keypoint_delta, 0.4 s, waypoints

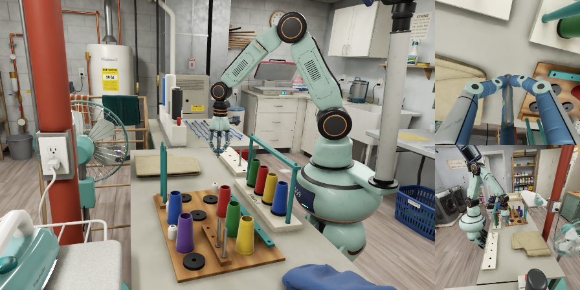R 24 382 1178, 0 100 -1, -1 -1 -100, 5, tips 0 -9 147, 10 6 146, -9 6 146. Base. Camera 525, 2 29 96, 100 -5 0

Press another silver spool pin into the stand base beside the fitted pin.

R555514641504500495498500505t500509495i489494494m511494494
